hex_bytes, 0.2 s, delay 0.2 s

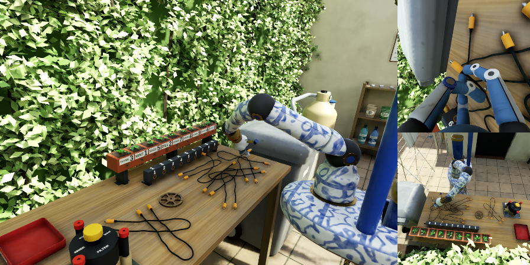R 286 529 1260, 49 69 53, -61 71 -36, 15, tips 0 29 102, 10 1 144, -8 2 143. Base. Camera 602, 1 32 95, 100 -4 0

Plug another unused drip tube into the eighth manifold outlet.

6FF8607E777C4E4572FFB800800800800800800800800800800800800
